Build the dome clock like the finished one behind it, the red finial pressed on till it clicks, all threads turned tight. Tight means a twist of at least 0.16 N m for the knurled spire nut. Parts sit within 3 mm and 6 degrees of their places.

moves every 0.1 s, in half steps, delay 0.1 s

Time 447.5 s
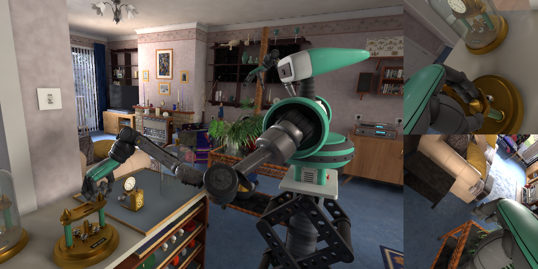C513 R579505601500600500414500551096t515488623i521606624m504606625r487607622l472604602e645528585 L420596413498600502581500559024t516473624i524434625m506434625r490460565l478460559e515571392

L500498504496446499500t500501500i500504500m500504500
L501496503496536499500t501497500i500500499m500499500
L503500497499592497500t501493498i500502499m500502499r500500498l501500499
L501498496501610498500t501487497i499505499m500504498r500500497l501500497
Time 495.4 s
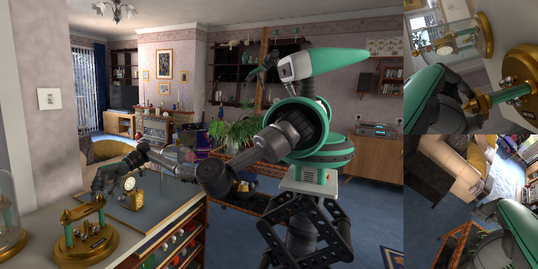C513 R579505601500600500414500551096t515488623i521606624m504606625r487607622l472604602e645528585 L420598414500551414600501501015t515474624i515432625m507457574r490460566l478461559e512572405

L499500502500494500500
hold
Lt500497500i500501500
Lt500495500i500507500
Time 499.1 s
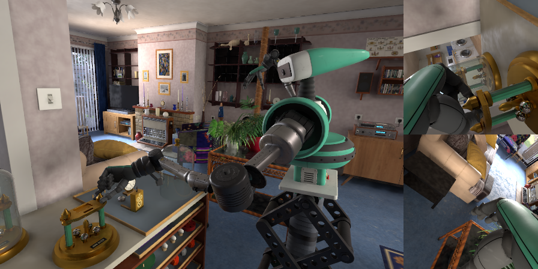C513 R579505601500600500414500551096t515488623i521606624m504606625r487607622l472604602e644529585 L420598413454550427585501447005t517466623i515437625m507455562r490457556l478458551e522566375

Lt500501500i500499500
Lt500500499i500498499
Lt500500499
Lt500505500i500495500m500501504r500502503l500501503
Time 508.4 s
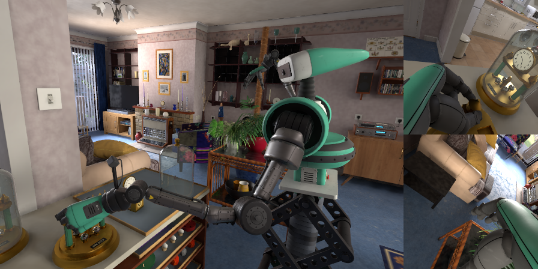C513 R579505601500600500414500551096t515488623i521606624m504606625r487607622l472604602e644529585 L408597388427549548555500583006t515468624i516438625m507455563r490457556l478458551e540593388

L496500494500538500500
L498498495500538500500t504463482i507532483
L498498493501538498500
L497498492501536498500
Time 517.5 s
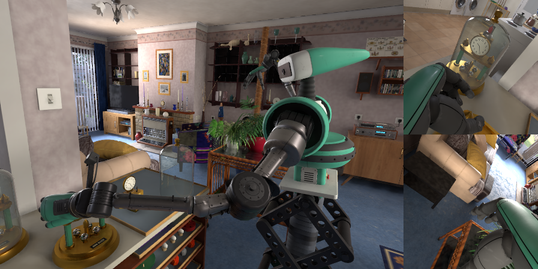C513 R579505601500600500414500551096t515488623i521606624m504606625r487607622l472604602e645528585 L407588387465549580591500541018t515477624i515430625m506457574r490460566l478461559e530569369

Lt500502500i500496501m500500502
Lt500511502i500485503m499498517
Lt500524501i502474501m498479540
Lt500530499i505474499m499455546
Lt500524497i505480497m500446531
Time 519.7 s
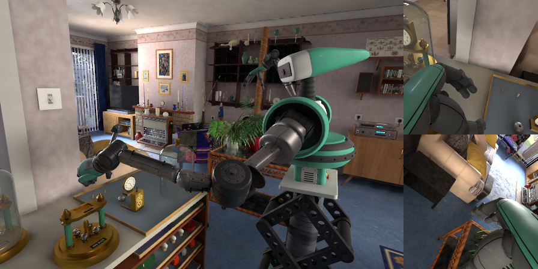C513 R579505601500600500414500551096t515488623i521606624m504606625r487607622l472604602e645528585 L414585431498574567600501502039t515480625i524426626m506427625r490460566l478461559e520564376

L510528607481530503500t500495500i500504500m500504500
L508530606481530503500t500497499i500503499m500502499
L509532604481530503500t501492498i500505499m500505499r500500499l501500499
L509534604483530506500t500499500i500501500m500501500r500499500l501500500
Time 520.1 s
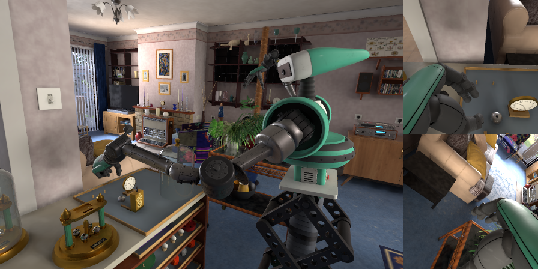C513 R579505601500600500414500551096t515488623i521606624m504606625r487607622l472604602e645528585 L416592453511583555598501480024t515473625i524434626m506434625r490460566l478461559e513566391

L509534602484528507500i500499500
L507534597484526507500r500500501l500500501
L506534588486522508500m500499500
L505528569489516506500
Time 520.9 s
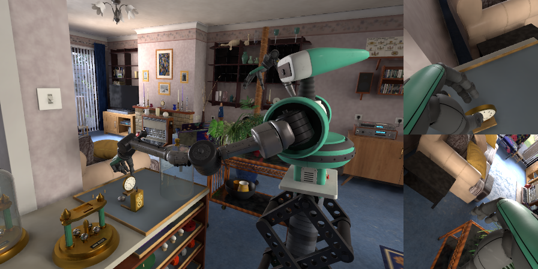C513 R579505601500600500414500551096t515488623i521606624m504606625r487607622l472604602e645528585 L419605486519592533587500450022t515472625i524435625m506435625r490460566l479461560e506563420

hold
L498516499
L498530499
L498536499
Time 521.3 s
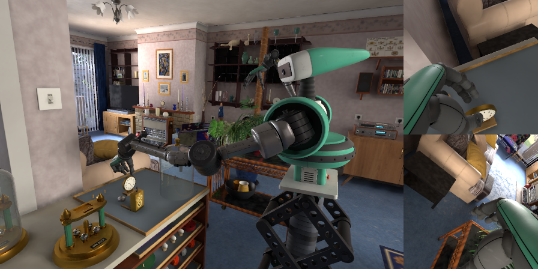C513 R579505601500600500414500551096t515488623i521606624m504606625r487607622l472604602e645528585 L419606486518592533587500451022t515472625i524435625m506435625r490460566l479461560e506563420

L498532499t500496500i500502500m500503500
L501524498t500494500i500504500m500505500
L501516498t500494500i500504500
L500508500t500494500i500504500m500505500
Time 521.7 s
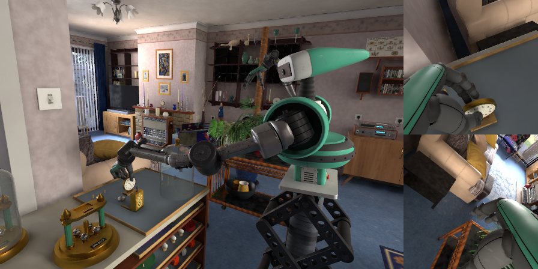C513 R579505601500600500414500551096t515488623i521606624m504606625r487607622l472604602e645528585 L418613486519592533587500451017t515469625i524437625m506437625r490460566l479461560e506564422

Lt500494500i500504500m500505500
L500498500499500502500t500494500i500504500m500505500
Li500505500m500503500
Lt500496499i500501500m500501499
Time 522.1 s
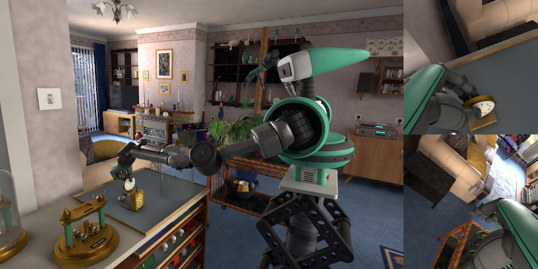C513 R579505601500600500414500551096t515488623i521606624m504606625r487607622l472604602e645528585 L418614486518593533587501451006t515463625i524442625m506442626r490460566l479461560e506565423

Lt501490497i499503499m500504498r500500499l500500499
Lt501483494i499505498m499507497r500500497l500500497
L500492500t502480492i498508496m499509495l501500497
L500480500t502482493r500500497
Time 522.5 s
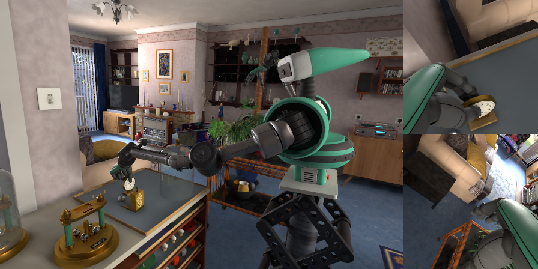C513 R579505601500600500414500551096t515488623i521606624m504606625r487607622l472604602e645528585 L418614486518593533587501451004t515461625i524442626m507443626r490460565l479461558e507565422

L500468500t502481493i498509497m499510496r500500497l501499498
L502466501r500500497l500500498
L503476499r500500497l500500498
Lr500500497l500500498
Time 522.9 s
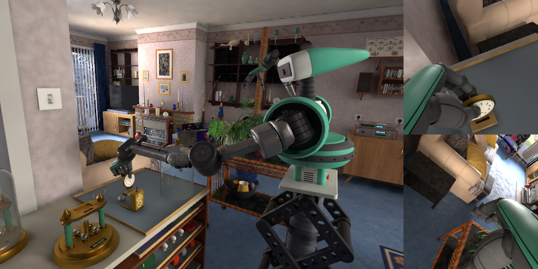C513 R579505601500600500414500551096t515488623i521606624m504606625r487607622l472604602e645528585 L418608486518593533587501451003t515460625i523442625m506443626r490460561l479460555e506564421

hold
Lr500499498l500499498
hold
hold
L505480493t501481493r499499498l500499499
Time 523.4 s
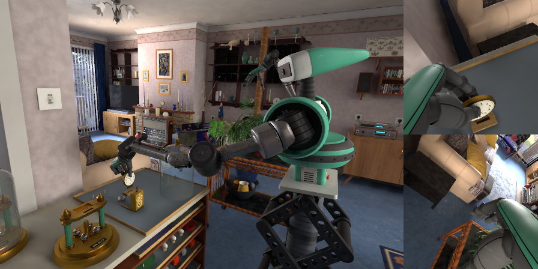C513 R579505601500600500414500551096t515488623i521606624m504606625r487607622l472604602e645528585 L419607486518593533587501451003t515461625i523442626m506443626r490459558l479459552e506564420

L510458485e497498463
L522444466e502502434
L539440451r500498499e511508416
L552442439e520508405
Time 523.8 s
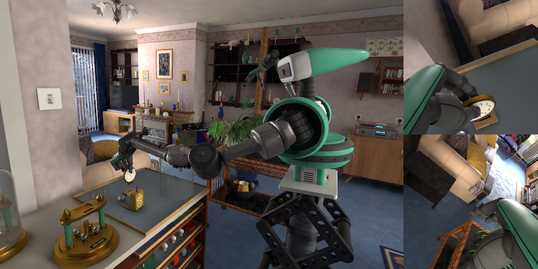C513 R579506601500600500414500551096t515488623i521606624m504606625r487607622l472604602e644529585 L421600483518593533587501451003t515461625i523442626m506443626r490459556l478458551e506564412

L557446432502502501500e525502402
L557454426
L554458422
L549462418
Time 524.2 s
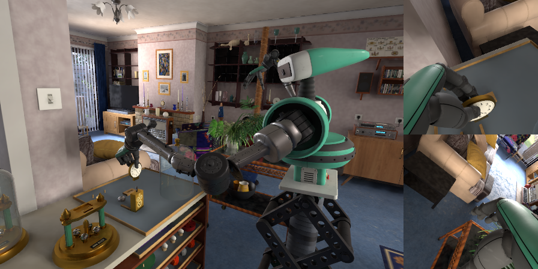C513 R579505601500600500414500550096t515488623i521606624m504606625r487607622l472604602e644528585 L433589468517593533587502450003t515461625i523442626m506443626r490457556l478458551e512565391

L541462411
L531464405501502498500
L519468402
L504470403
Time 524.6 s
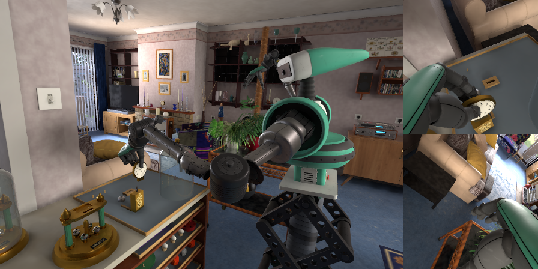C513 R579505601500600500414500550096t515488623i521606624m504606625r487607622l472604602e644529585 L443581450517593533587502450003t515461625i523442626m506443626r490457556l478458551e521558372

L488472403500502500500
L471478403
L459482407
L449488411
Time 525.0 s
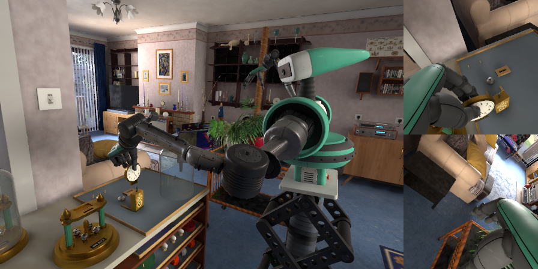C513 R579505601500600500414500551096t515488623i521606624m504606625r487607622l472604602e644528585 L441576429517593533586502449003t515461625i523442626m506443626r490457556l478458551e527550364

L440492417
L435498423
L435504430
L442514439
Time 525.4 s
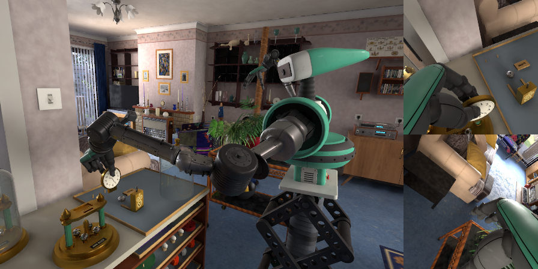C513 R579505601500600500414500551096t515488623i521606624m504606625r487607622l472604602e644529585 L428574410517592534586502449003t515461625i523442626m506443626r490457556l478458551e520552371

L452520451497502501500
L469524469
L485522483
L493512491
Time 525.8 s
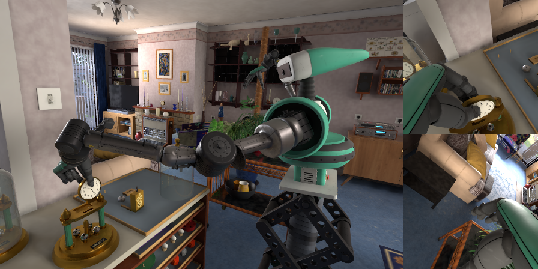C513 R579505601500600500414500551096t515488623i521606624m504606625r487607622l472604602e644528585 L418578399518592534585502448003t515461625i523442626m506443626r490457556l478458551e510547383

hold
hold
hold
L500504500501500503500t501482493i499510496m500510495
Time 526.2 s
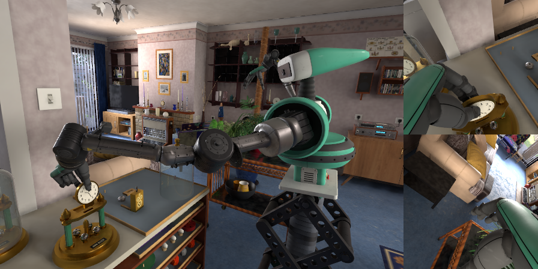C513 R579505601500600500414500551096t515488623i521606624m504606625r487607622l472604602e644528585 L417580398517593533586502448003t515461625i523442626m506443626r490457556l478458551e509546385

L500510500
L501512498501498503500
L501512498501498503500
L500508500
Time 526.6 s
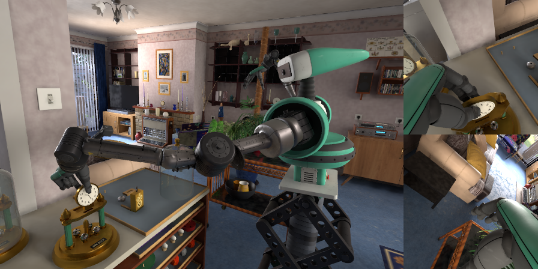C513 R579505601500600500414500551096t515488623i521606624m504606625r487607622l472604602e644528585 L417582398515593533586504449003t515461625i524443625m506443626r490457556l478458551e510548384

L500508500
L500508500
L500508500
hold
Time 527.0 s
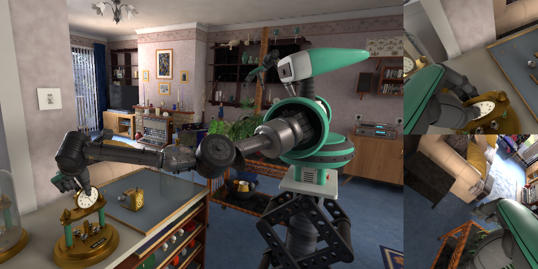C513 R579505601500600500414500551096t515488623i521606624m504606625r487607622l472604602e644528585 L417584398515593534586505449003t515461625i524443625m506443626r490457556l478458551e510549383

hold
hold
hold
hold
hold
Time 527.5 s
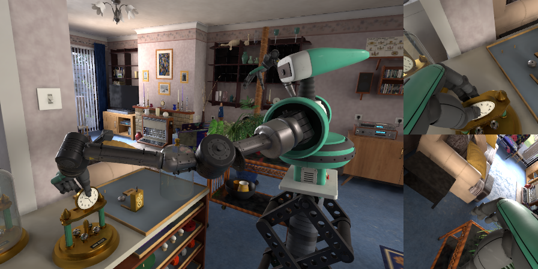C513 R579505601500600500414500551096t515488623i521606624m504606625r487607622l472604602e644528585 L417584398515593534586505449003t515461625i524443625m506443626r490457556l478458551e510549384

hold
hold
hold
hold
hold
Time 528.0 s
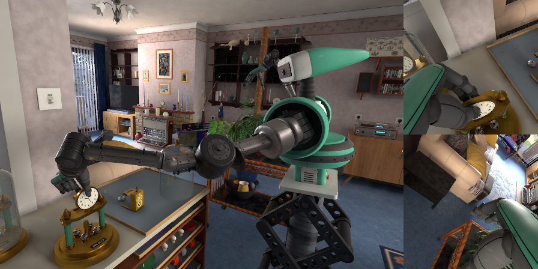C513 R579505601500600500414500551096t515488623i521606624m504606625r487607622l472604602e644528585 L417584398515593534586505449003t515461625i524443625m506443626r490457556l478458551e510549384

hold
hold
hold
hold
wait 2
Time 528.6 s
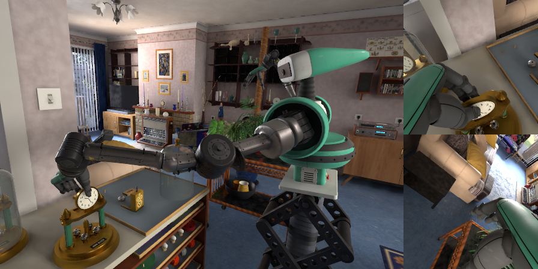C513 R579505601500600500414500551096t515488623i521606624m504606625r487607622l472604602e644528585 L417584398515593534586505449003t515461625i524443625m506443626r490457556l478458551e510549384

hold
hold
hold
hold
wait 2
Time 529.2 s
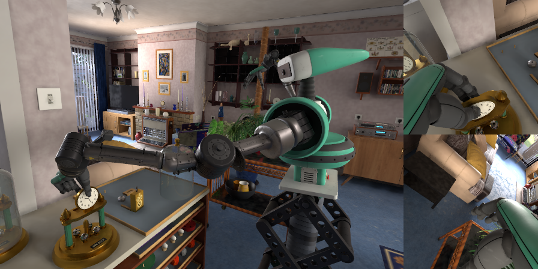C513 R579505601500600500414500551096t515488623i521606624m504606625r487607622l472604602e644528585 L417584398515593534586505449003t515461625i524443625m506443626r490457556l478458551e510549384

L502502501t502486495i498506498m500508496
Lt500495499i499502500m500503499
Lt500501500i500499500m500499500
Lm499498500
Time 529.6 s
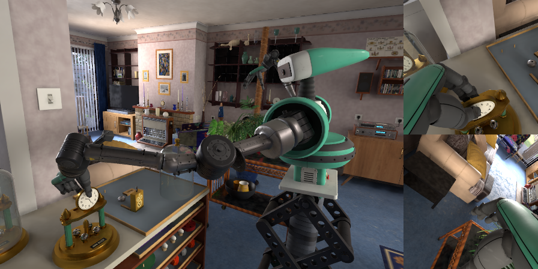C513 R579505601500600500414500551096t515488623i521606624m504606625r487607622l472604602e644529585 L417585398515593534586504449004t515462625i523442626m507443626r490457556l478458551e511550383

Lt500501500i501498500m500498500
L500500500t500502500i500498500m500498500
Lt500507500i500495500m500495500r500501501l500501501
Lt500506499r500501502l500501504
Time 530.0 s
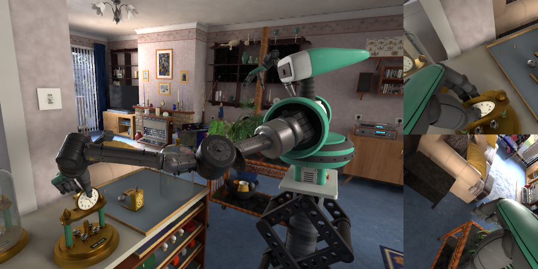C513 R579505601500600500414500551096t515488623i521606624m504606625r487607622l472604602e644528585 L417585398515593534586505449008t515464625i524441626m506441626r490457556l478458551e511550383

Li500498500m500498499r500502506l500501503
Lt500501499i500501500r500501504l501502503
Li500501500r500503504l501502503
Lr500502503l501501503
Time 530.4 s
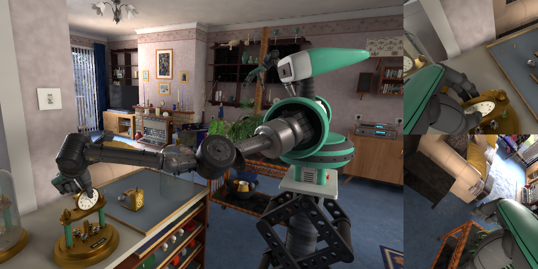C513 R579505601500600500414500551096t515488623i521606624m504606625r487607622l472604602e644528585 L417585398515593534586505449017t515469624i524437625m506437625r490459561l478460555e511550383

Lr500501503
Ll500500502
hold
L500496500r500499501
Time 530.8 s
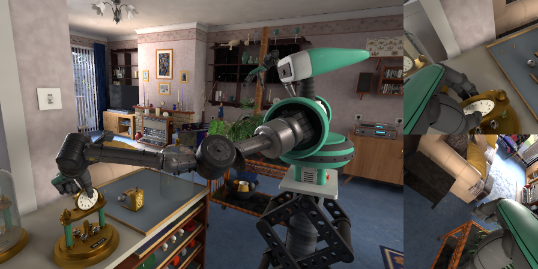C513 R579505601500600500414500551096t515488623i521606624m504606625r487607622l472604602e644528585 L417585398515593534586505449017t515469624i524438625m506437625r490461564l479461558e511550383

L500482500r500499501
L500464500t500503500i500496500m500497500r500499501l501499501
L502444501500498500500t500509500i500491500m500491500
L503434503498494499500t500514500i500486500m500486500r500500501
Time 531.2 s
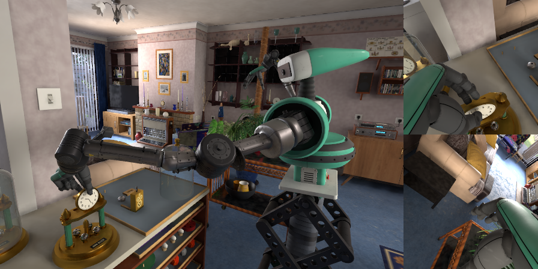C513 R579505601500600500414500551096t515488623i521606624m504606625r487607622l472604602e644528585 L417581398515593534586505449018t515470624i524437625m506437625r490460565l479461559e510548383

L506454517494482500500t500516500i500484500m500484500
L513484533492470499500t500514500i500486500m500487500e543520439
L516510543492466499500m500492500
L515520544492464499500
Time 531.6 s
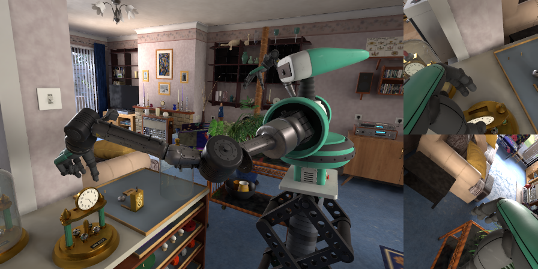C513 R579506601500600500414500551096t515488623i521606624m504606625r487607622l472604602e644529585 L418572401511594532592502461054t515487624i524419626m506419625r490460566l479461560e515549376

L515522544493464497500
L515524544493464497500
L514524542493464497500
L514524540493464495500
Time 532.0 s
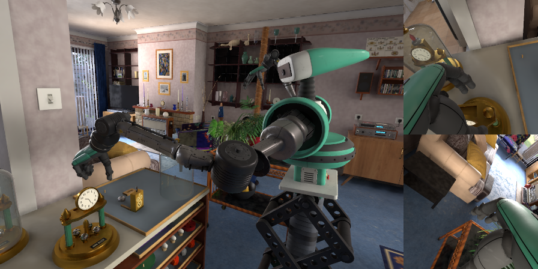C513 R579505601500600500414500551096t515488623i521606624m504606625r487607622l472604602e644529585 L421577411505596528599499486061t515491624i524415625m506415625r490460566l479461560e522549368

L514524542494464493500
L516524543494464493500
L516524543494464493500
L516524543494464493500
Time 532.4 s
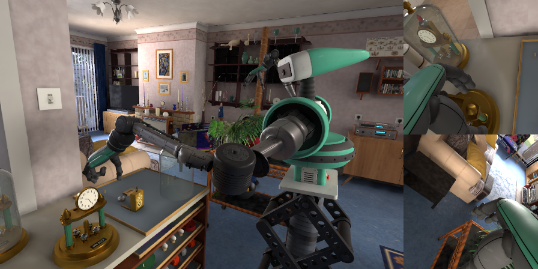C513 R579505601500600500414500551096t515488623i521606624m504606625r487607622l472604602e644529585 L425583420502597524599495513061t515491624i524415625m506415625r490460566l479461560e521552370

L516522543494464493500
L516520543495464492500
L517520545495464492500
L517520545495464492500
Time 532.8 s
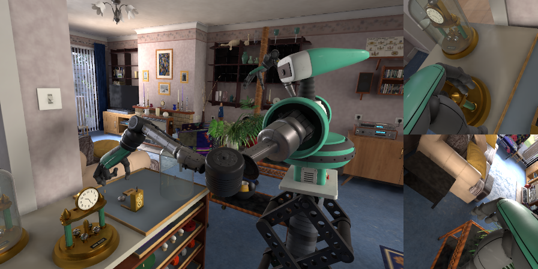C513 R579505601500600500414500551096t515488623i521606624m504606625r487607622l472604602e644529585 L428588429501598520591491540061t515491624i524415625m506415625r490460566l479461560e516557378

L517520543495464490500
L518518541497464490500
L517516543497464490500
L517516543497464490500
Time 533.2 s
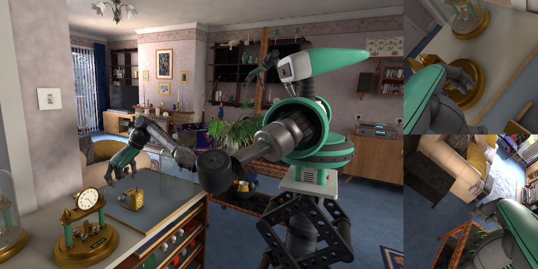C513 R579505601500600500414500551096t515488623i521606624m504606625r487607622l472604602e644529585 L431592439503598518576486564061t515491624i524415625m506415625r490460566l479461560e511562390

L520518542497464490500
L518518541499466491500
L517520539499468491500
L515522532499470491500
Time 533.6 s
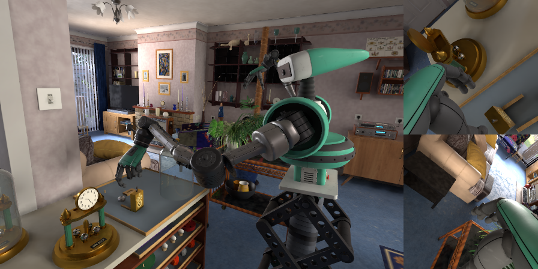C513 R579505601500600500414500551096t515488623i521606624m504606625r487607622l472604602e644529585 L435596448505598518555482582061t515491624i524415625m506415625r490460566l479461560e508564403

L511520521501476492500
L506516511501484496500
L502508505501492498500
hold
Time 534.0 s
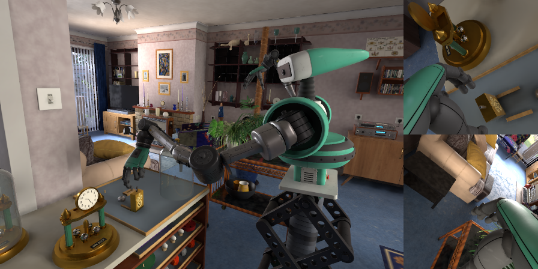C513 R579505601500600500414500551096t515488623i521606624m504606625r487607622l472604602e644529585 L438600453506598520538479590061t515491624i524415625m506415625r490460566l479461560e507565411

L500500500
hold
hold
hold
L499512497
